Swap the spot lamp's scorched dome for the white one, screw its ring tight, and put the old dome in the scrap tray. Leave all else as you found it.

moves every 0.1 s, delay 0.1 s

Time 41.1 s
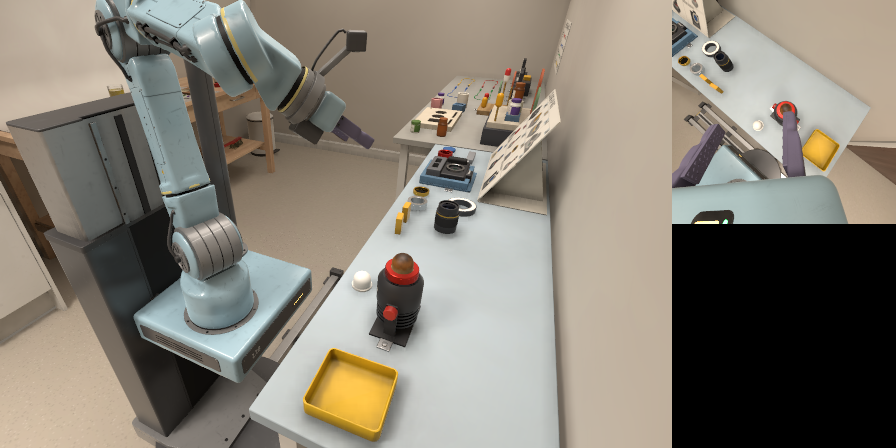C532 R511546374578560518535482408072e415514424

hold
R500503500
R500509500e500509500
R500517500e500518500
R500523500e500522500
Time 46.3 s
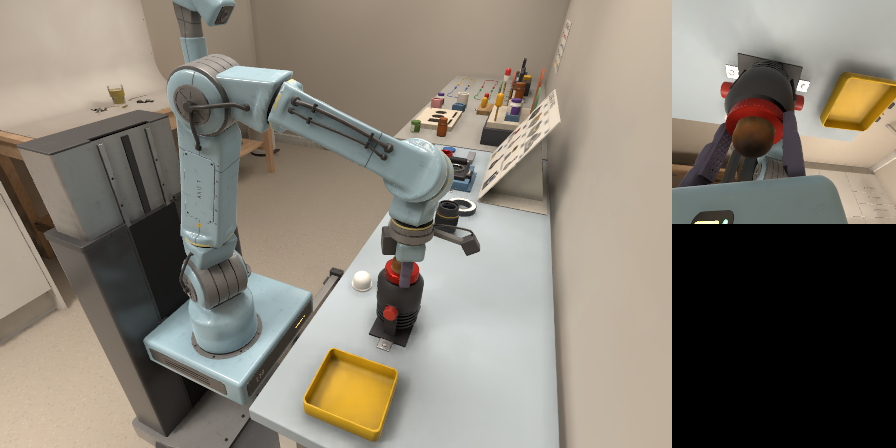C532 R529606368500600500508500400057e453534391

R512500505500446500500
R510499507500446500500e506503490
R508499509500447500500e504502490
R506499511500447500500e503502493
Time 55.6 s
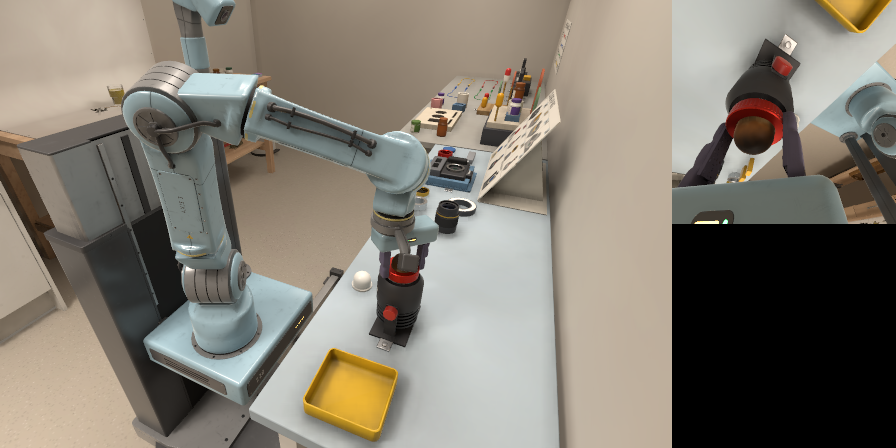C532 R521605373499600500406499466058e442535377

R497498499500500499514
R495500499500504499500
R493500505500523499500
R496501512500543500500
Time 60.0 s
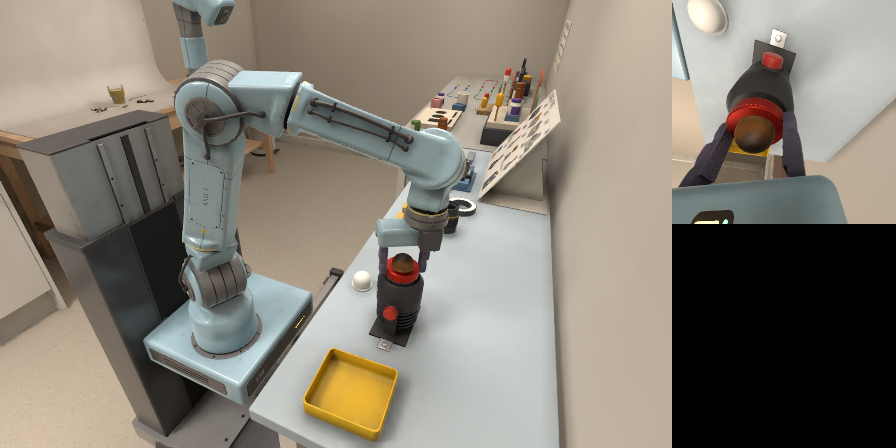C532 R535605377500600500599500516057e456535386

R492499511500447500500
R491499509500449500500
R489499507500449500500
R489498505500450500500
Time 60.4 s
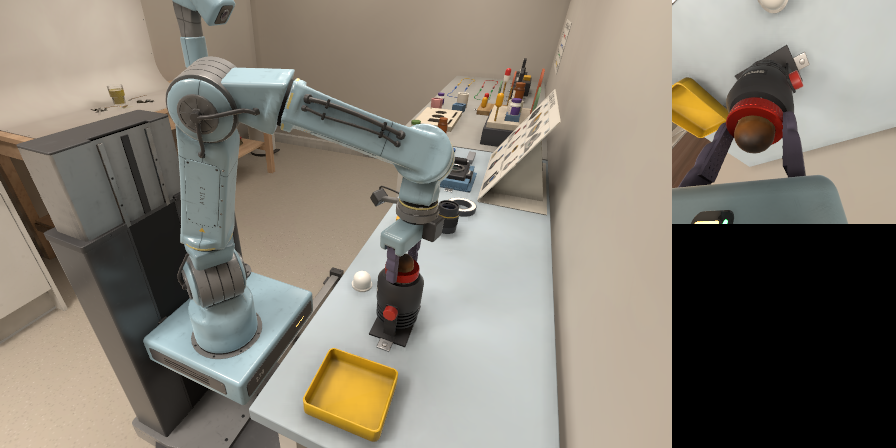C532 R532605382500600500557500582057e453534386

R488498502500452500500
R489498500500455500500e489498504
R489498498500455500500
R490498496500455500500
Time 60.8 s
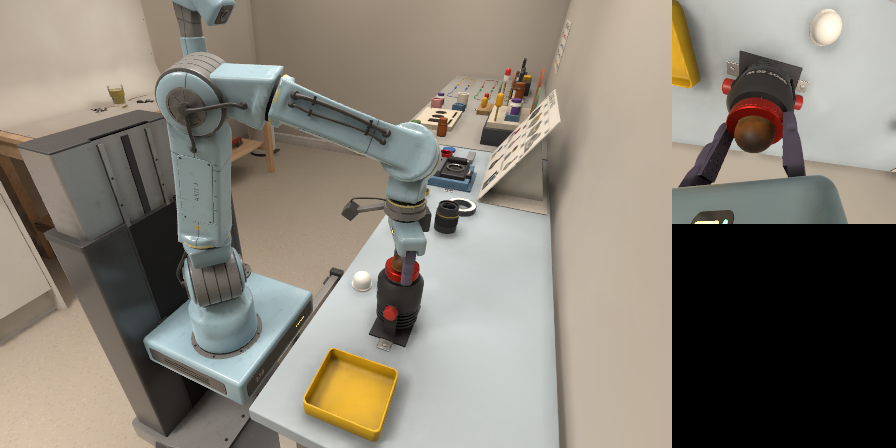C532 R527605383500600500488500599057e449533389

R490498495499455500500
R491497493499456500500
R493497492500456500500
R494497490500454500500e494499498
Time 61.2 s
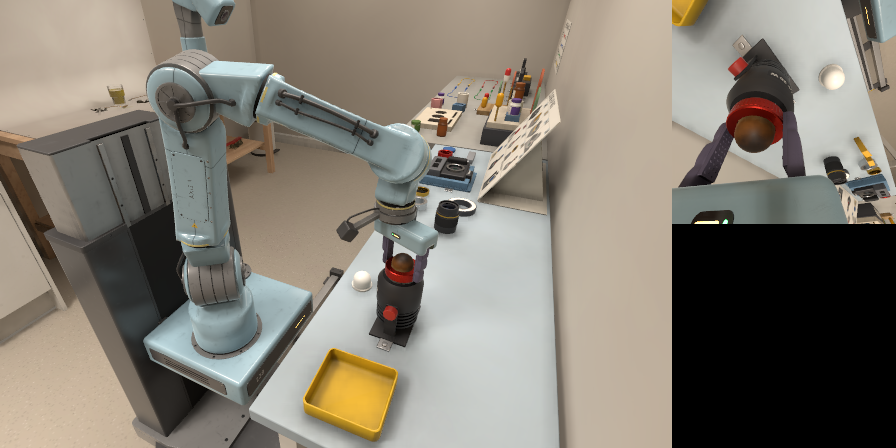C532 R523605381500600500429500570057e445532392

R496497489499453500500e495500492
R498497488500450500500e496502486
R500497487500448500500e496504478
R502497489500456499500e497505475
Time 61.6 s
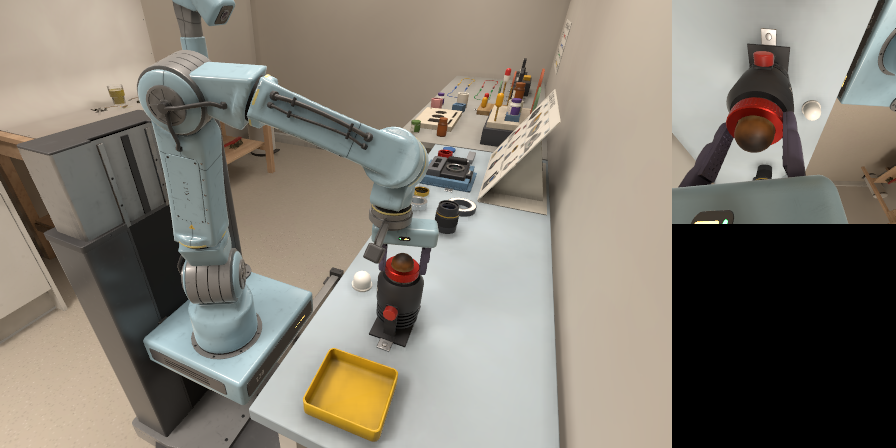C532 R521605376499600500400499506057e443533388

R501497494500476499500
hold
R500497500
R500497500500500500500
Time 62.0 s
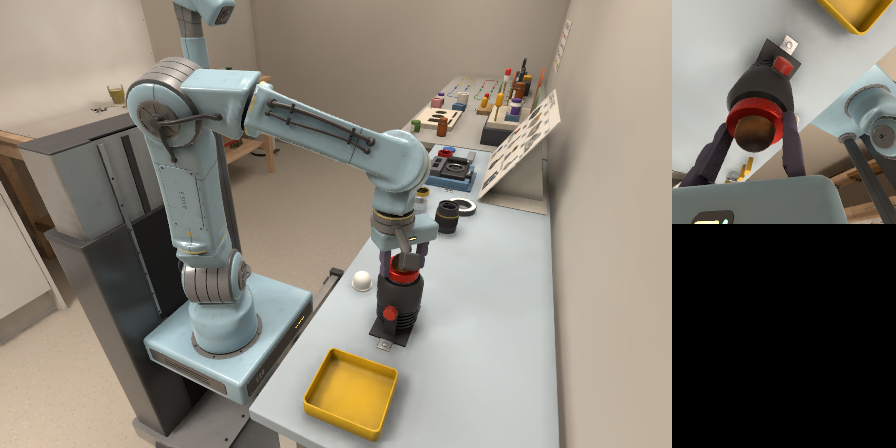C532 R521605373500600500406500466057e443534381

hold
hold
R497499499500500499514
R494500499500504499500
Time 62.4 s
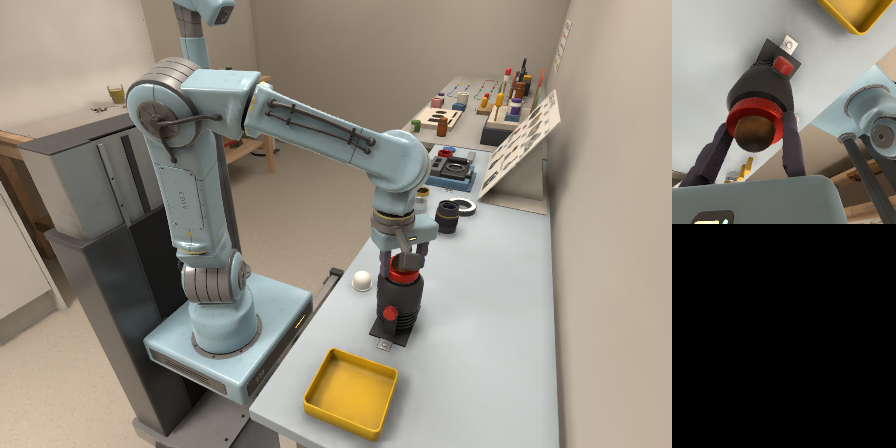C532 R521605373499600500406499465057e443534381

R494501505500523500500
R497501513500542500500
R500500516500549500500
R503500515500548500500
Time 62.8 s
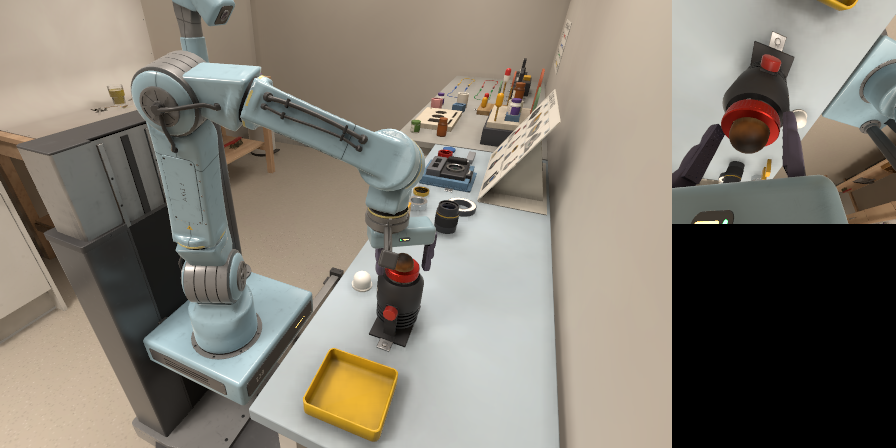C532 R519605375500600500400500497072e442532390

R505500512501546500500
R506500512500544500500
R508500510500543500500
R510500508500541500500
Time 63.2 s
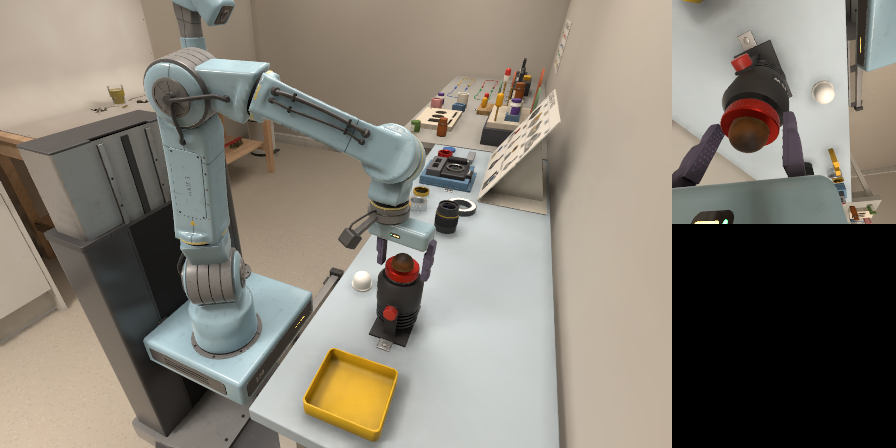C532 R521605381500600500422500563072e444532394

R511500506500541500500
R512501505500542500500
R513500503500544500500
R513500501500545500500
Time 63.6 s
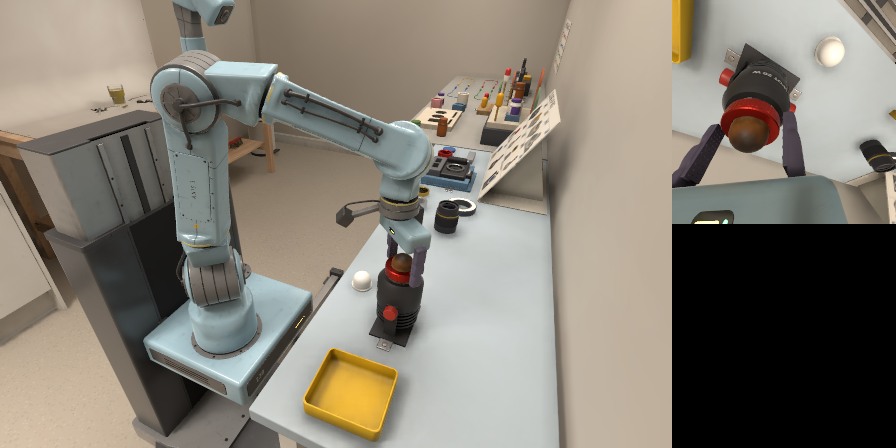C532 R526605384500600500475500597072e447533391

R513500499500545500500e512504488
R514500497501546500500
R514500493500549500500
R512501492500550500500
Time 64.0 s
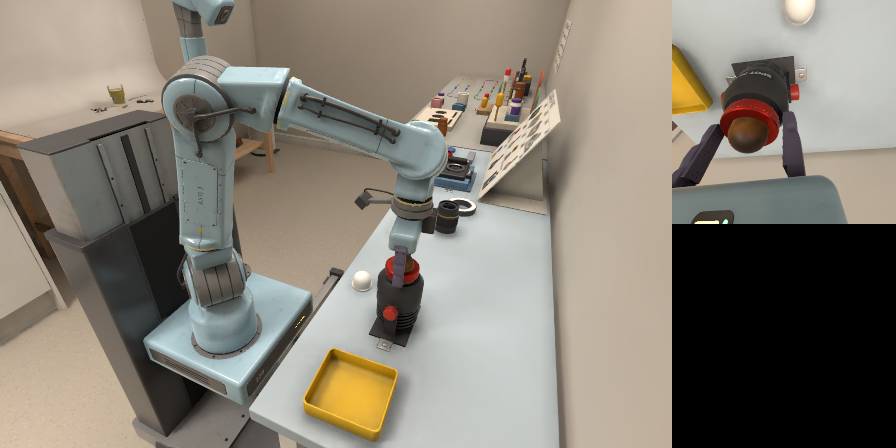C532 R532605383500600500542500591072e453534386

R510500488500552500500
R508500486500553500500
R505500485500554500500
R502500484500553500500
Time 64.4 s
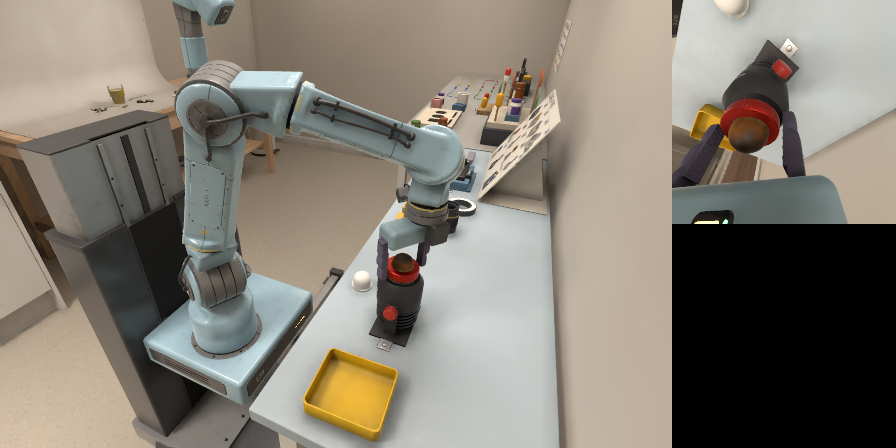C532 R536605379500600500594500535072e457536385

R499500483500554500500e500500499
R496500485500553500500e498499500
R492500486500554500500e495498504
R490500488500553500500e494497506
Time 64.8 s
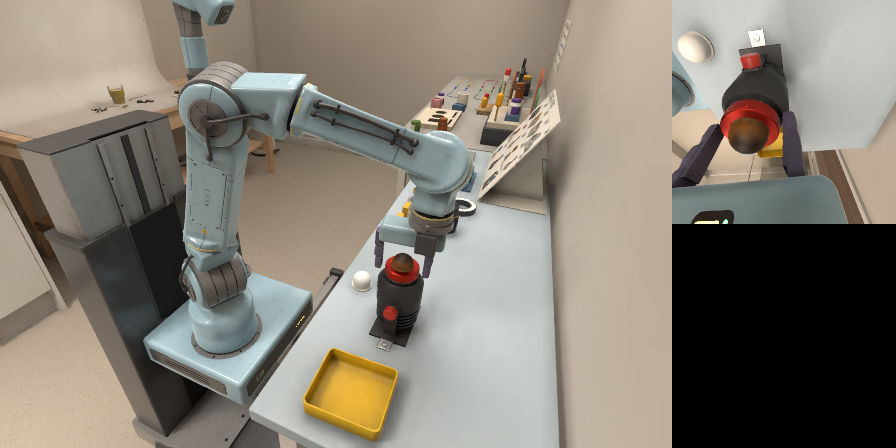C532 R536605372500600500590500456072e458536385

R493500492500535500500
R497500497500513500500
hold
hold
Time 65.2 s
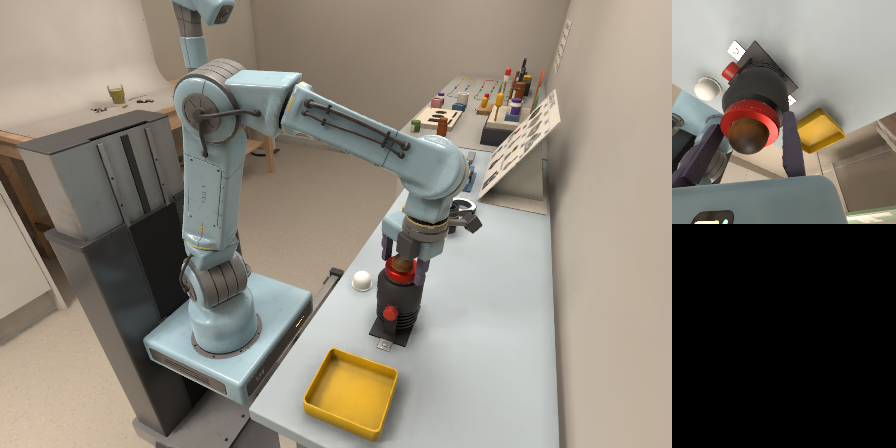C532 R533605368500600500556501417072e456535387

R499500502500500500460
R498500505500497500460
R501499508500477500460
R506500509500457500460
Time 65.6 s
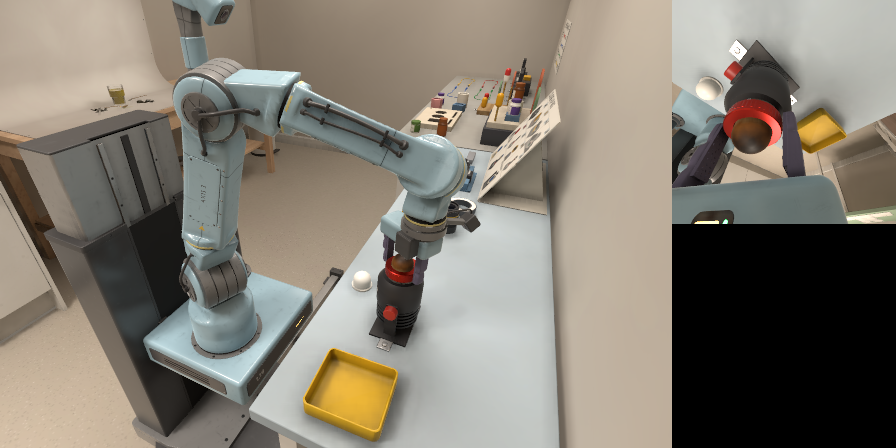C532 R533605370500600500557501418059e456535388

R506500511500448500490
R505500513500445500490
R502499513500445500490
R500499513500446500500e497501496
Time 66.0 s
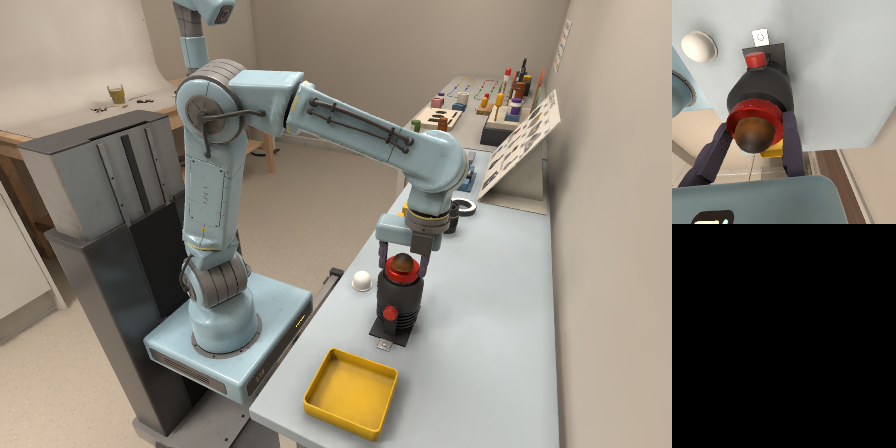C532 R535605374500600500597500476058e457535386

R497499513500446500500e495500497
R495499512500447500500e494499500
R493498510500447500500e492498502
R491498509500448500500e491497503
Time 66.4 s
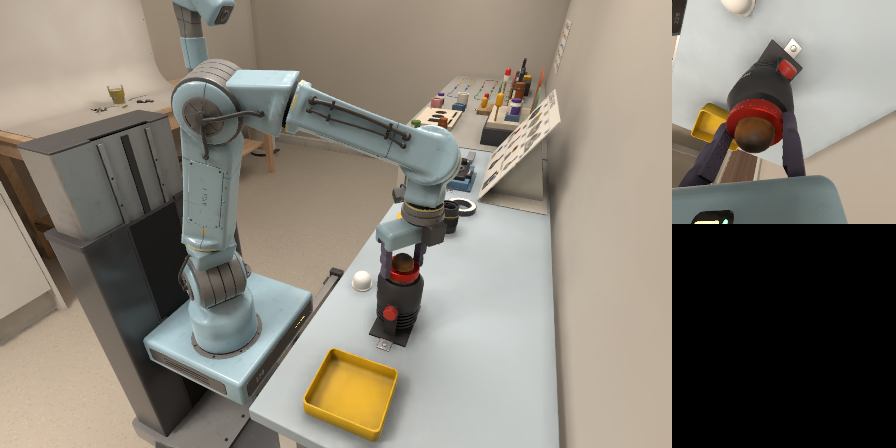C532 R534605380500600500584500554058e455535386

R490498506500449500500
R489498504500450500500
R489498502500452500500
R489497500500454500500
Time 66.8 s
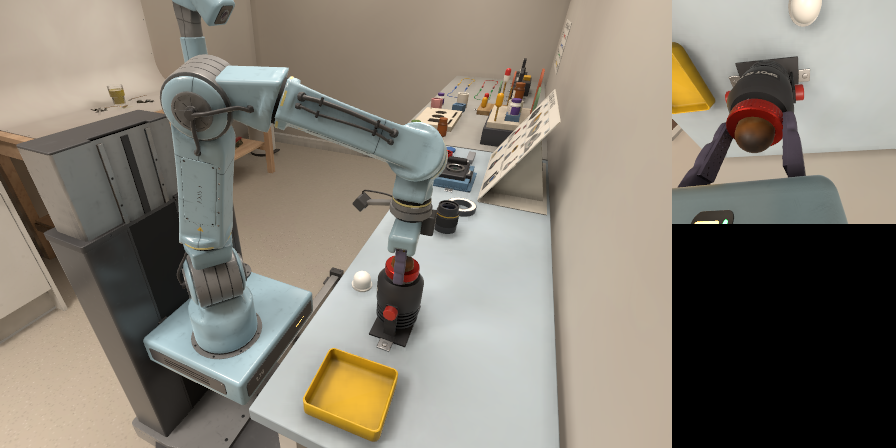C532 R530605383500600500523500597058e451534388

R490497498500455500500
R490497496500455500500
R491497495500455500500e491498505
R492497493500455500500e492499503
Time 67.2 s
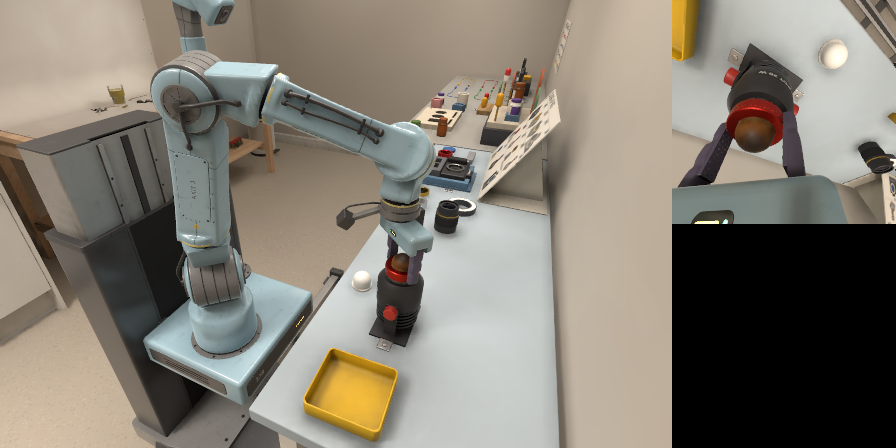C532 R525605382500600500457500590058e447533391

R493497492500455500500e493499502
R495497491500454500500
R497496490500452500500
R498496489500450499500
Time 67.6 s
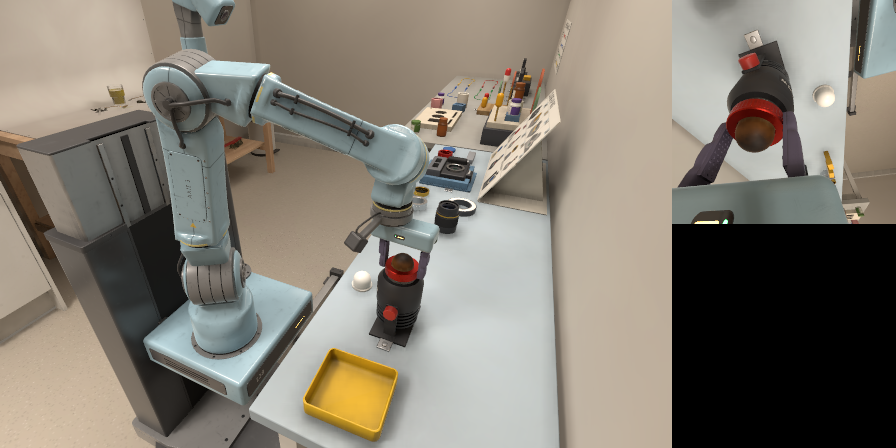C532 R521605379499600500410499543058e444532391

R500498488500448499500e497503479
R502500489500455500500e498505472
R502500494501475500500
R500500499500493500500
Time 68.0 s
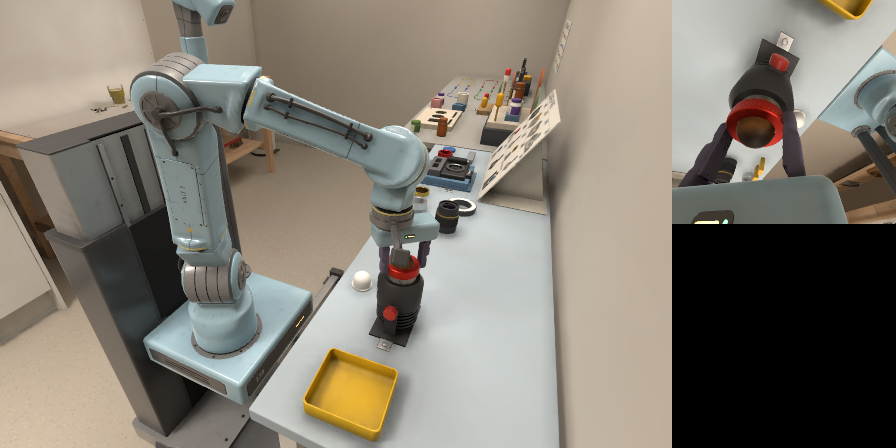C532 R521604374500600500404500471058e443533384

hold
hold
R500488500
R500476499
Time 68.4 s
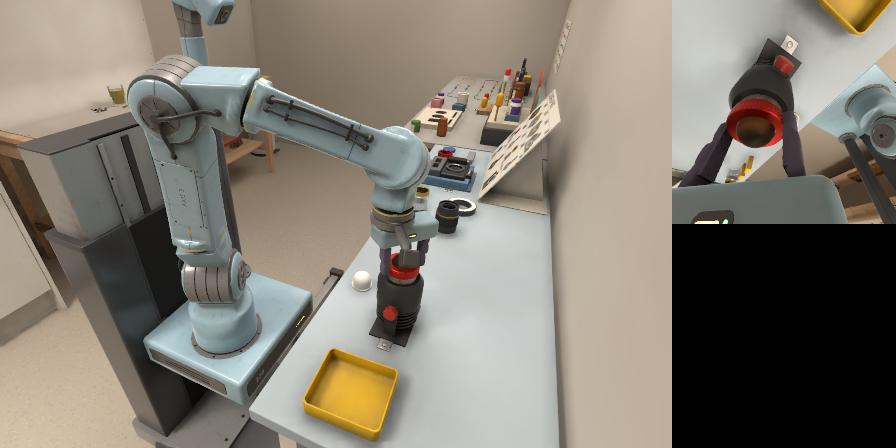C532 R521604373500600500406500465058e442534383

R503467494500503500500
R508466485500507501500
R516476471500509501500
R522490460500510500500
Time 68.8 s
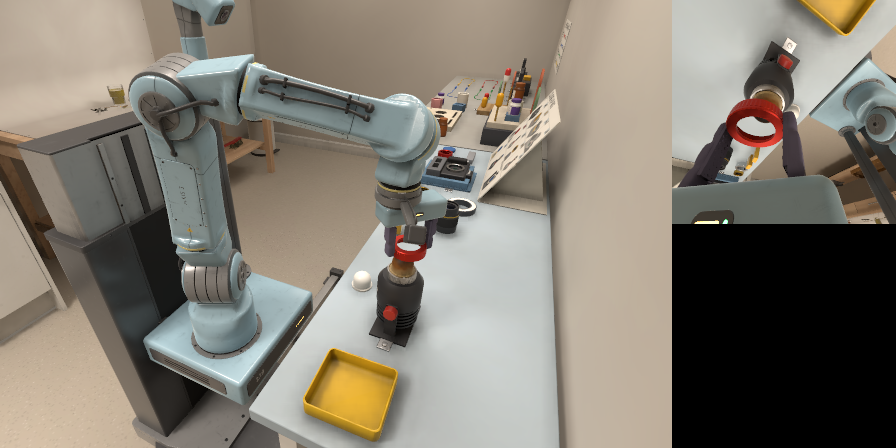C532 R523591370500600500405500470058e443533384

R525506455500511500500
R524518459500511500500
R519533468500511500500
R513545478499512500500
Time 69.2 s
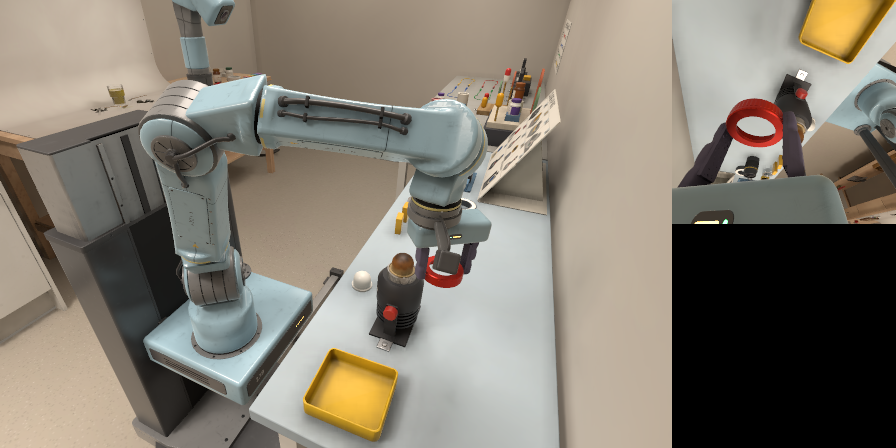C532 R533592352500600501401500486058e452541366

R508553488499512500500e509514478
R504555495500510499500
R501551499500509499500
R500546502500508500500
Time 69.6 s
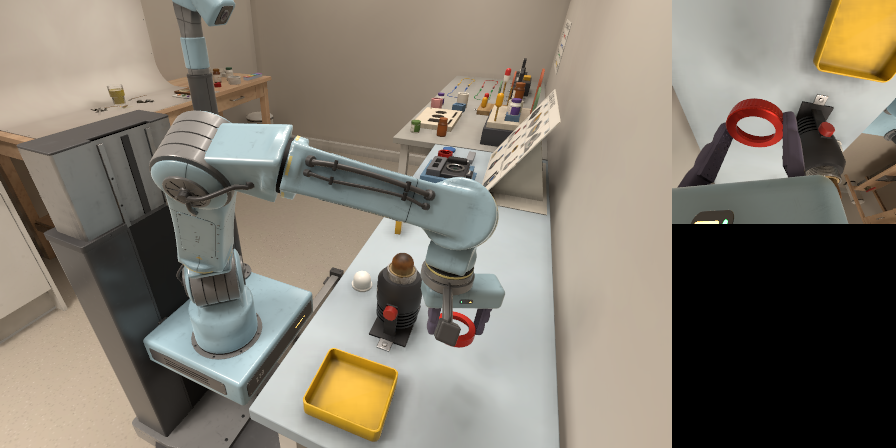C532 R536613346500600500400500503058e457547356

R500537502500506500500
R500527501500504500500
R500519501500503499500
R500515501
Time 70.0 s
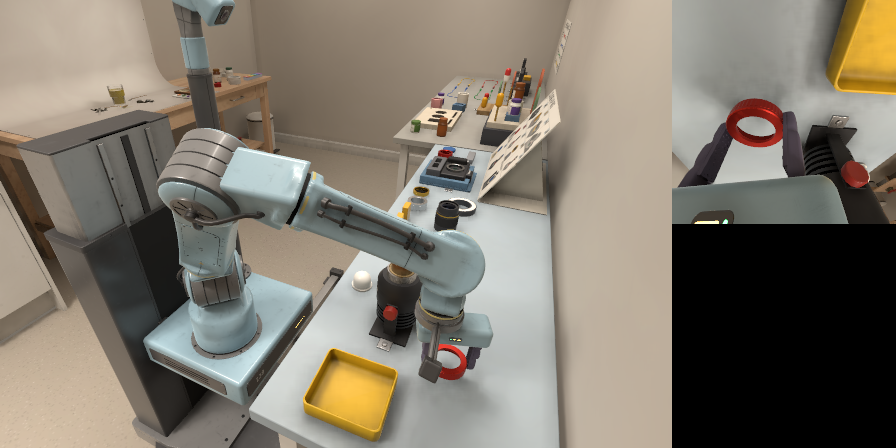C532 R537630346499600500401499513058e461550352

R500512500500501500500
R500511500
R500507500
hold
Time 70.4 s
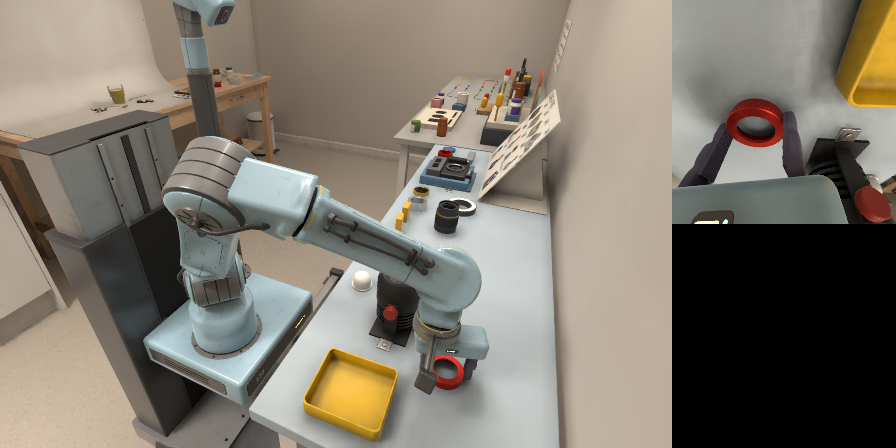C532 R537635346500600500401500514058e462552350

hold
R497501500500500500514
R495498501
R496487500499498499500
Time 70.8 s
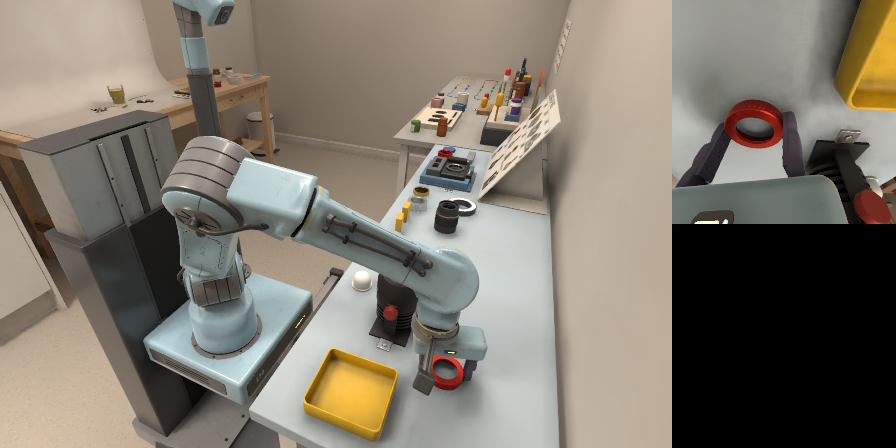C532 R536636346500600500401500515064e461552350

R499475499499494498500e489492505
R501465497498486495500e482490506
R501457494496477491500e475487510
R500455496494473490500e473487512
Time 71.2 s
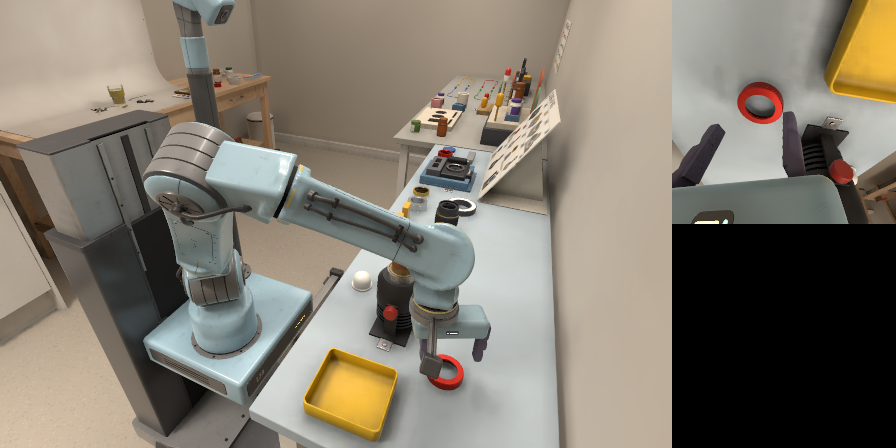C532 R536623346506600498400506499072e456548353

R500459498493472490500e473489511
R498464503492472490500e473489511
R496468508490472490500e472490512
R494473514489472491500e471490513
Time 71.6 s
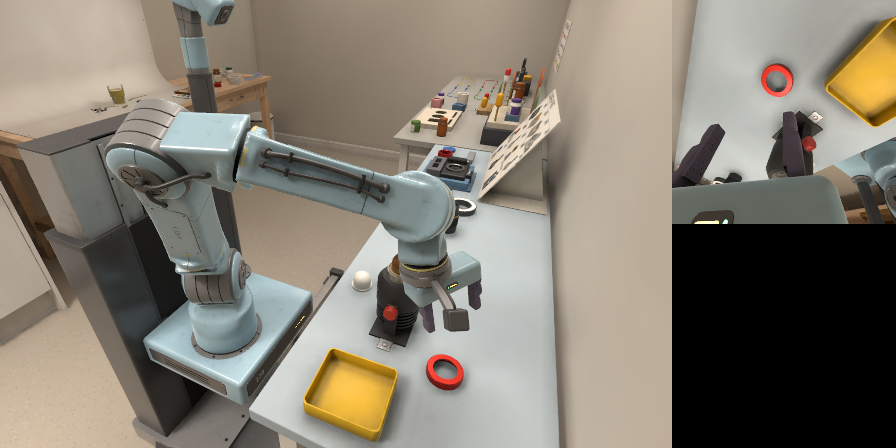C532 R535606346524597493412518456072e444543358

R491479519488473492500e471492512
R489484525487474492500e468494512
R487489530486474491500e467497509
R486493533485476492500e469500505
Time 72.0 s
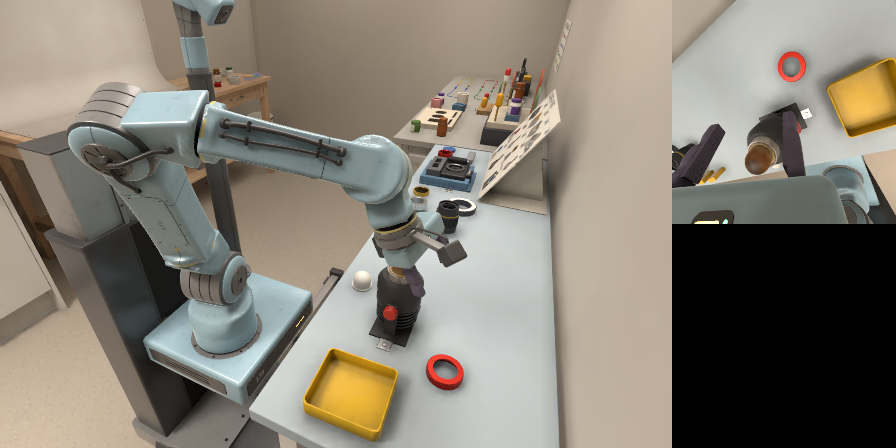C532 R531597355540591487440515421072e431539364

R486497533486479494500e474501502
R491503528489483495500e483501502
R496509519491488496500e492500502
R501513509495494498500e501499503
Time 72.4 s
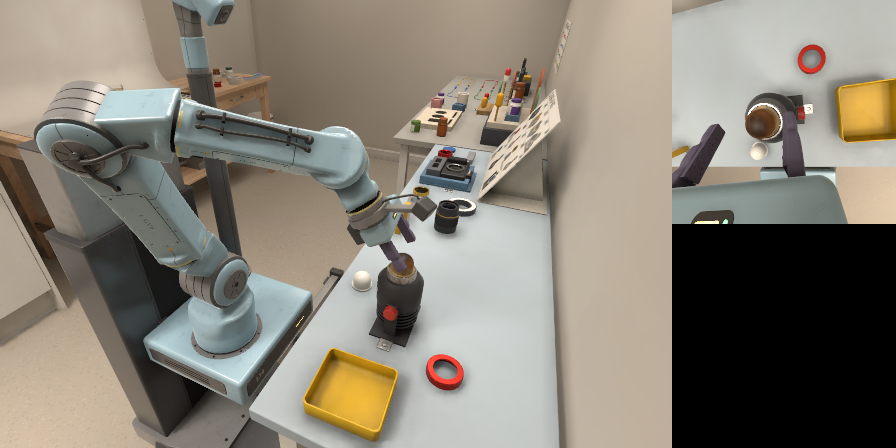C532 R526597368553583483467502406072e420539366

R505513502499498500500e507498503
R504508499
hold
hold
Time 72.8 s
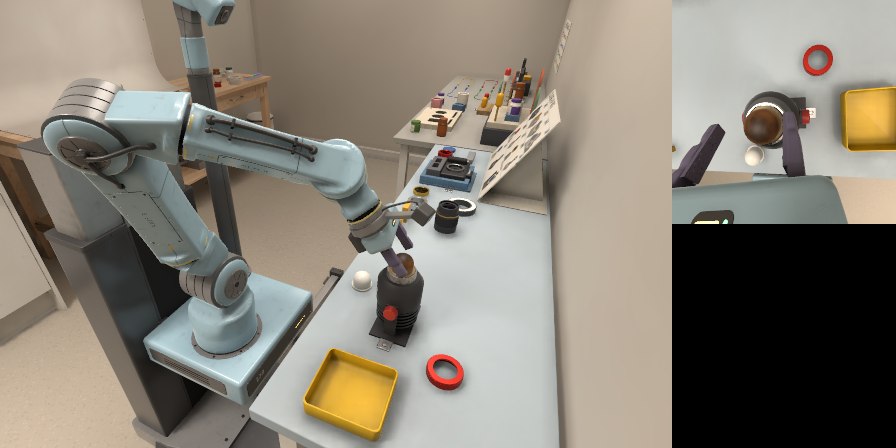C532 R527602369554583483470500405072e422539367

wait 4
R500501503500500500463
R500502505
R500502504
R500500500
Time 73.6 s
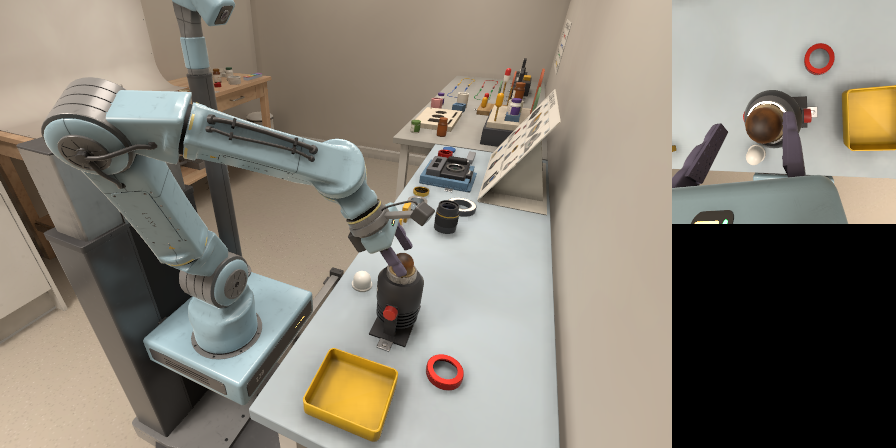C532 R527602370554583483470500405063e422539368

R500493497500501500500
R500488493500502500500
R501489485500504500500
R502494477501505501500
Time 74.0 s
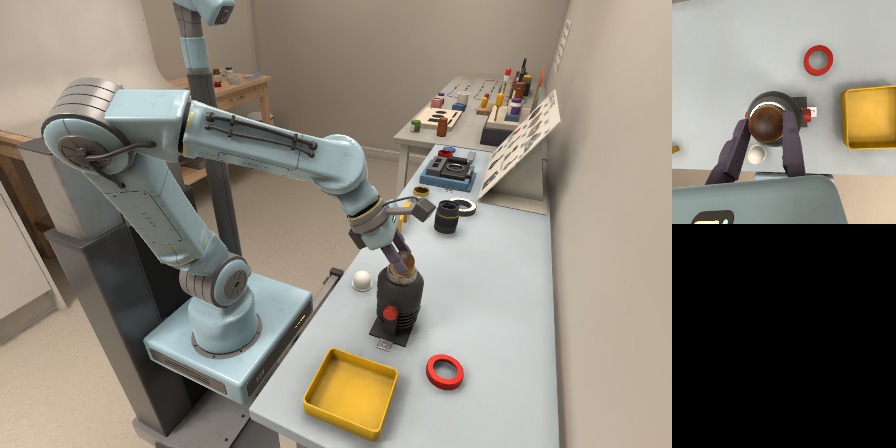C532 R527599369553583482469500405037e421539367

R504498466501508502500
R505499455501511502500
R505501450500513501500e513498503
R504504448500514501500
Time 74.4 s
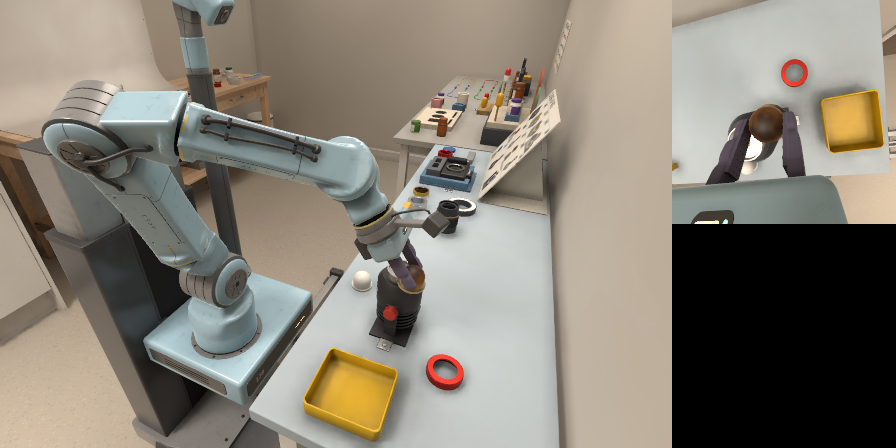C532 R529598355549584478458501409037e423539366

R505510449500516501500
R505516450500517501500
R504525457499518500500
R502534464498518499500
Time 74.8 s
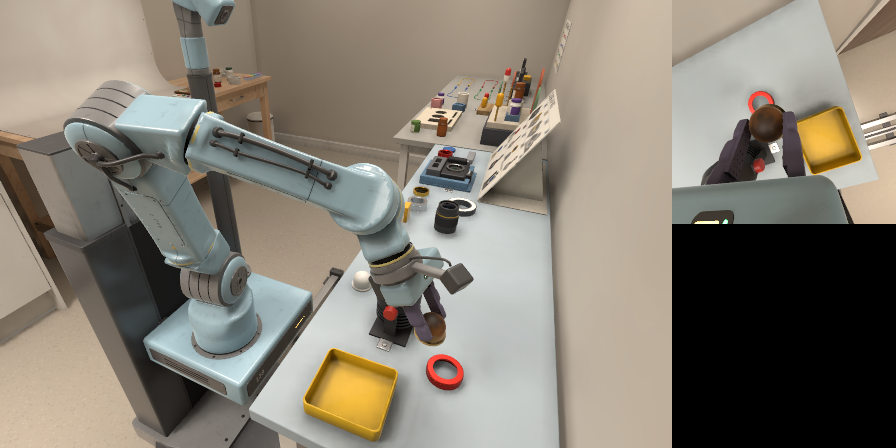C532 R531602333541585467438500422037e432539365

R501542478498516499500
R500545489498514499500e524506492
R499541497499511499500
R499531501499508498500
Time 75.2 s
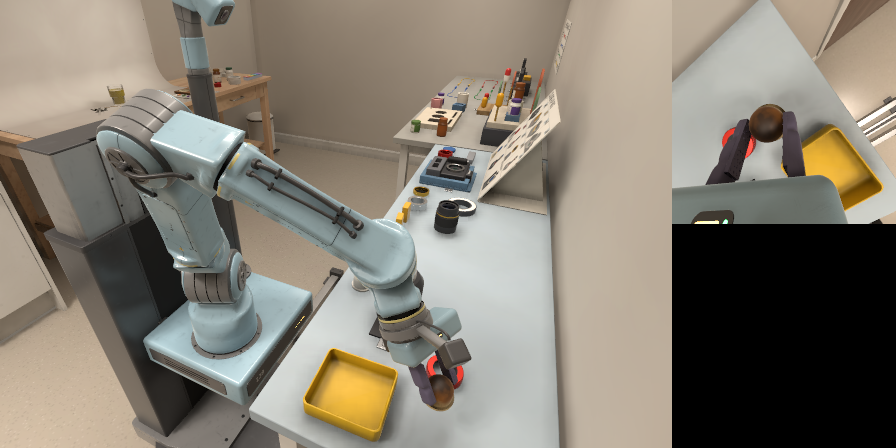C532 R531619321533584456420499439037e443541361

R499523502499505499500
R500517501499503499500
R500513501500502500500
R500511501500501500500
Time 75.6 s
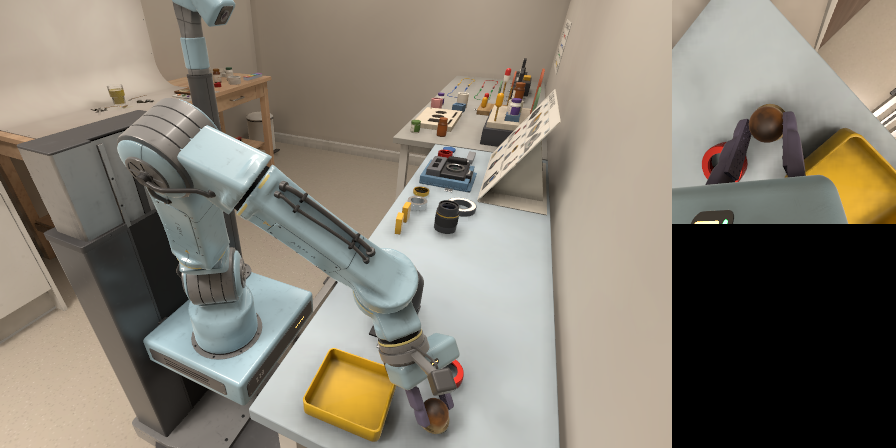C532 R531630321530583452415500447037e448543359

R500508500
hold
hold
R500501501500500500518
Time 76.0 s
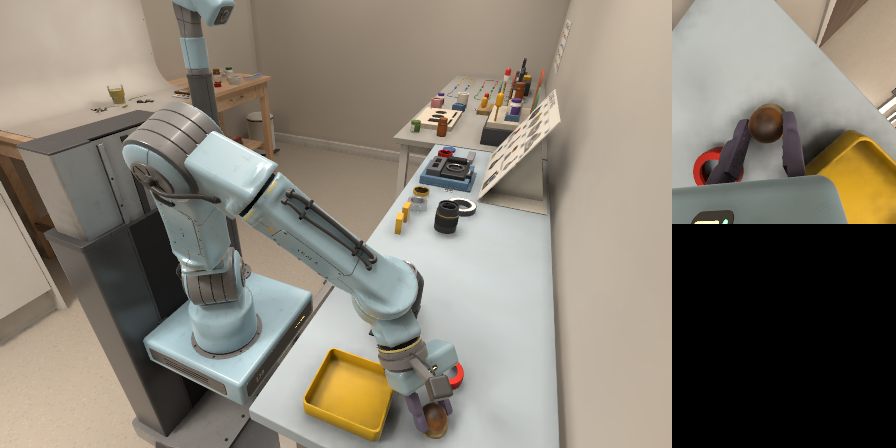C532 R531633322530582452415500448037e450544358

hold
R500501500
hold
hold
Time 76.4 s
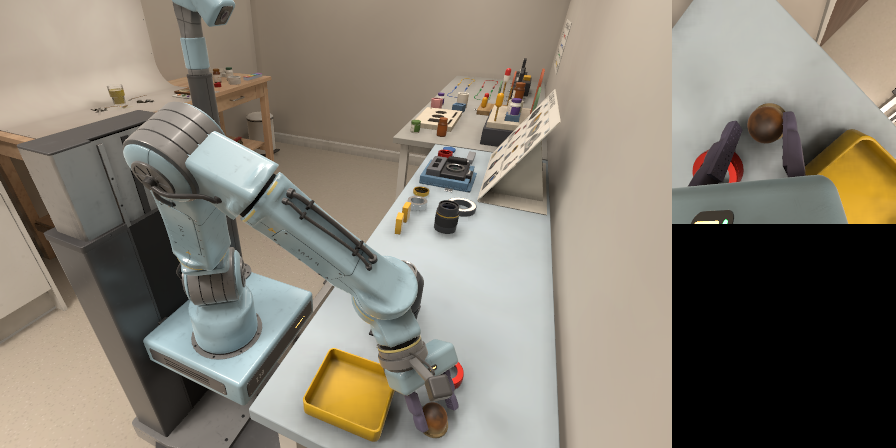C532 R531633322530582452415500448055e450544358

Re503497505
Re507495512
Re508494516
Re508494517
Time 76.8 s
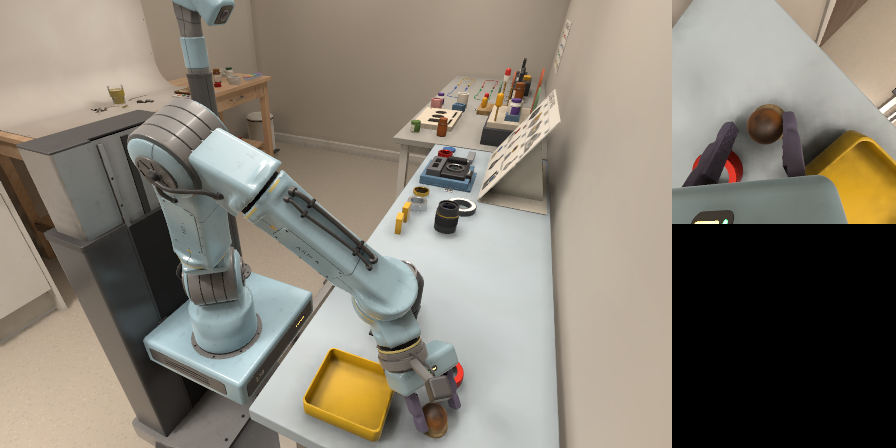C532 R531633322530582452415500448055e451543361

Re508495515
Re508496514
Re508496514
Re508497513
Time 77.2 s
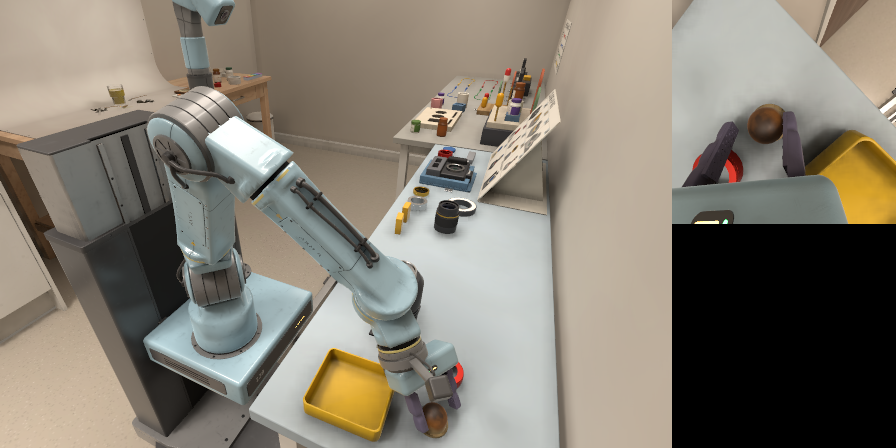C532 R531633322530582452415500448055e455541367

Re507497512
Re507498511
Re507498511
R499500500
